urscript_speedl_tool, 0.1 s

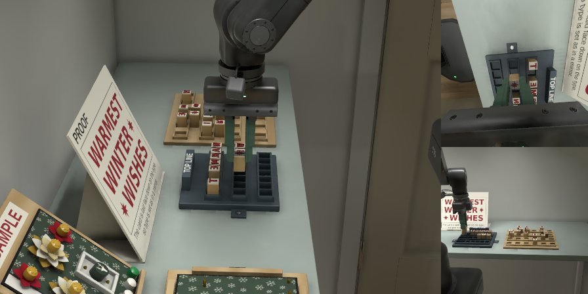R 35 515 1038, 0 100 1, -100 0 3, 17. Base. Camera 597, 0 44 90, 100 -1 0

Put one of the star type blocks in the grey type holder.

speedl(in_tool([0.046, -0.003, 0.014, 0.00, 0.00, 0.00]), a=5)
rq_move(232)
set_base([0.000, 0.000, 0.00])
